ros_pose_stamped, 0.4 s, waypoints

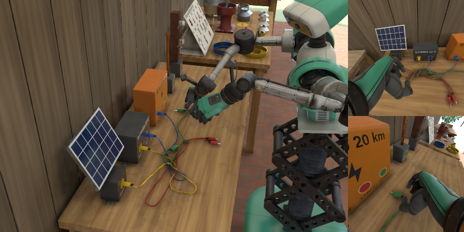R 576 -29 858, 40 7 -91, 19 -98 1, 15, tips 17 26 106, 17 68 108, 7 43 74, -10 40 66, -21 39 59. L 423 397 1077, 17 -39 -91, -91 -42 1, 15, tips 17 -26 107, 17 -68 108, 7 -44 74, -10 -40 66, -22 -39 60. Base. Camera 258 1546 1807, 20 -82 -53, -97 -23 0
right_pose: {position: {x: 0.5757, y: -0.0287, z: 0.8578}, orientation: {x: -0.974, y: -0.092, z: -0.208, w: 0.017}}
right_gripper: {position: 0.0153}
right_thumb: {thumb_x: 0.0171, thumb_y: 0.0255, thumb_z: 0.1061}
right_index: {index_x: 0.0171, index_y: 0.0681, index_z: 0.1076}
right_middle: {middle_x: 0.0065, middle_y: 0.0434, middle_z: 0.0739}
right_ring: {ring_x: -0.0100, ring_y: 0.0400, ring_z: 0.0659}
right_little: {little_x: -0.0213, little_y: 0.0390, little_z: 0.0594}
left_pose: {position: {x: 0.4229, y: 0.3967, z: 1.0772}, orientation: {x: 0.824, y: -0.523, z: 0.180, w: 0.121}}
left_gripper: {position: 0.0147}
left_thumb: {thumb_x: 0.0172, thumb_y: -0.0261, thumb_z: 0.1066}
left_index: {index_x: 0.0171, index_y: -0.0680, index_z: 0.1077}
left_middle: {middle_x: 0.0065, middle_y: -0.0437, middle_z: 0.0737}
left_ring: {ring_x: -0.0097, ring_y: -0.0401, ring_z: 0.0656}
left_little: {little_x: -0.0216, little_y: -0.0391, little_z: 0.0597}
base: {forward: 0.0000, left: 0.0000, turn_left: 0.000}

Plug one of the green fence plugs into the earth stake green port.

right_pose: {position: {x: 0.5967, y: -0.0233, z: 0.8153}, orientation: {x: -0.972, y: -0.101, z: -0.212, w: 0.018}}
right_gripper: {position: 0.0159}
right_thumb: {thumb_x: 0.0166, thumb_y: 0.0253, thumb_z: 0.1061}
right_index: {index_x: 0.0172, index_y: 0.0682, index_z: 0.1077}
right_middle: {middle_x: 0.0066, middle_y: 0.0435, middle_z: 0.0736}
right_ring: {ring_x: -0.0101, ring_y: 0.0401, ring_z: 0.0660}
right_little: {little_x: -0.0210, little_y: 0.0389, little_z: 0.0593}
left_pose: {position: {x: 0.4229, y: 0.3967, z: 1.0769}, orientation: {x: 0.824, y: -0.523, z: 0.180, w: 0.121}}
left_gripper: {position: 0.0152}
left_thumb: {thumb_x: 0.0173, thumb_y: -0.0261, thumb_z: 0.1066}
left_index: {index_x: 0.0170, index_y: -0.0679, index_z: 0.1077}
left_middle: {middle_x: 0.0065, middle_y: -0.0438, middle_z: 0.0737}
left_ring: {ring_x: -0.0098, ring_y: -0.0400, ring_z: 0.0656}
left_little: {little_x: -0.0214, little_y: -0.0391, little_z: 0.0597}
base: {forward: 0.0000, left: -0.0001, turn_left: 0.000}
